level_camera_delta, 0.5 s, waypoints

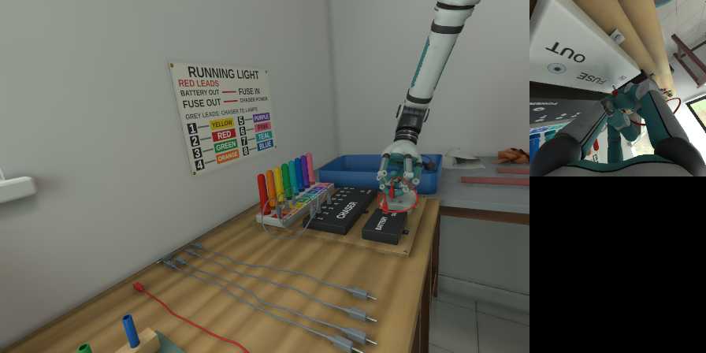R 324 258 664, -44 79 -43, -54 -62 -58, 20, tips 0 29 98, 11 0 143, 11 -8 118, 0 -11 116, -12 -1 143. Base. Camera 319, -3 24 97, 99 13 0

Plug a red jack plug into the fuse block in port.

R500508501t500499502i488500492m495499499r509499489l514501492 B500500500
